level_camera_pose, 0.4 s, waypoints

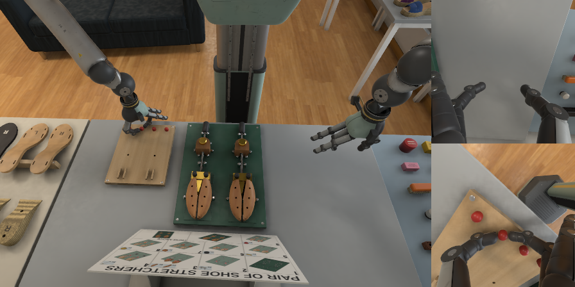R -311 775 607, 0 100 0, 74 0 67, 16, tips 0 -18 129, 23 102 130, 0 16 130, -23 102 130. L 389 638 420, 0 100 0, 100 0 -3, 62, tips 0 41 145, 23 -102 129, 0 -39 146, -23 -102 129. Base. Camera 775, -2 82 57, 100 2 0
R422694402500600500574500567016t500500500i500500500m500500500r500500500 L597659355500600500600500497062t500500500i500500500m500500500r500500500 B500500500

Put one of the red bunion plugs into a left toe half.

R422694402500600500575500566000t500501500i500498501m500494498r500499501 L597659355500600500600500497063m500499500
